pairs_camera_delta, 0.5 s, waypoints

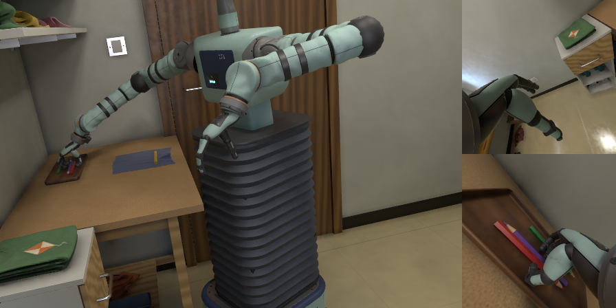R -673 59 1713, 11 94 32, -96 18 -22, 18, tips 14 18 91, 14 61 91, 5 37 62. L -30 18 932, 11 94 32, 78 -28 56, 81, tips 13 10 103, 18 -89 104, 3 -89 105. Base. Camera 534, -11 -94 -32

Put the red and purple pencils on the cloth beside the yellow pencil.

R: position x=+0 y=+8 z=+2 grip=-1 thumb thumb_x=-1 thumb_y=+1 thumb_z=+0 index index_x=-1 index_y=+0 index_z=+0 middle middle_x=+0 middle_y=+0 middle_z=+0 | L: position x=+0 y=+0 z=+0 rotation rx=+0.1 ry=+0.0 rz=+0.0
